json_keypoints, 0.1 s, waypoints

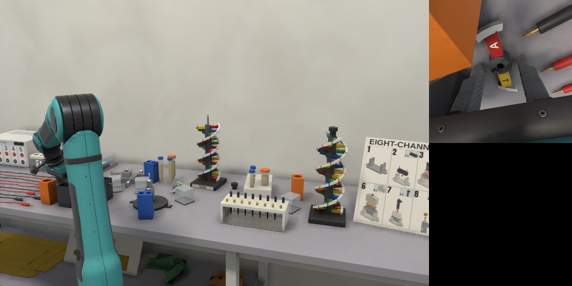R 345 576 24, 26 -1 -97, 2 100 0, 42. Base. Camera -493 -777 590, 78 57 -25, 58 -81 -1
{"arm": {"points": [314.8, 577.0, 139.6, 344.9, 545.5, 23.6, 346.1, 607.3, 23.6]}, "base": [0.0, 0.0, 0.000]}

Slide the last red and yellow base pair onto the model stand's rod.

{"arm": {"points": [315.1, 576.7, 135.5, 345.3, 545.4, 19.5, 346.2, 607.2, 19.5]}, "base": [0.1, 0.1, 0.000]}
